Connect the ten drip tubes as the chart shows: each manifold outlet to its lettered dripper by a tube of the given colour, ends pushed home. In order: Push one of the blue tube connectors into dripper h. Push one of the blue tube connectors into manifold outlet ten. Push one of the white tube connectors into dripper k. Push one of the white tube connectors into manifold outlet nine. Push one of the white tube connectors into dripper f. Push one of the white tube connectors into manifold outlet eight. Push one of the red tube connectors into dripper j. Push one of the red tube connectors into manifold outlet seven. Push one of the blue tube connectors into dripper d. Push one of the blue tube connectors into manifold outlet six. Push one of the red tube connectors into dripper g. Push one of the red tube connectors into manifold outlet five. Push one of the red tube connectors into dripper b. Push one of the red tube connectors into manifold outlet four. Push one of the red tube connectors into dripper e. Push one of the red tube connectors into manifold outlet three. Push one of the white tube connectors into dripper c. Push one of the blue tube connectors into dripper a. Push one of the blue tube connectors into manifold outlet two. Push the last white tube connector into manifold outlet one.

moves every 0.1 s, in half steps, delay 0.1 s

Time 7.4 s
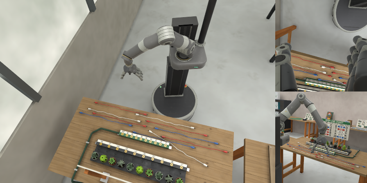C560 R452835481500600500600500500152t500408676i530590678m500590678r470590678e522699460

hold
Ri500503499r500503499
Ri500513494r500513494
Ri500520490r500520490
Ri500527483r500527483
Ri500521485r500521485
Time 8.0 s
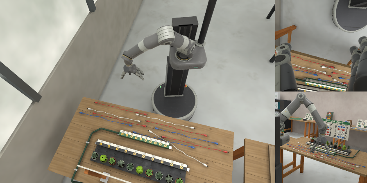C560 R452835481500600500600500500152t500407676i530610668m500590678r470610668e522699460

Ri500514489r500514489
Ri500507494r500507494
hold
Rt500501500m500499500
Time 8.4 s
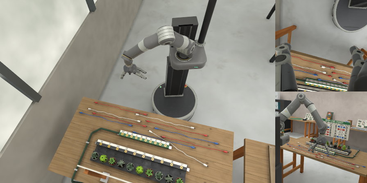C560 R452835481500600500600500500152t500407676i530624657m500590678r470624657e522699460

Rt500509500m500491500
R500498500t500512500m500488500
Rt500511499m500489499
Rt500509499m500490499
Rt500507500m500489500
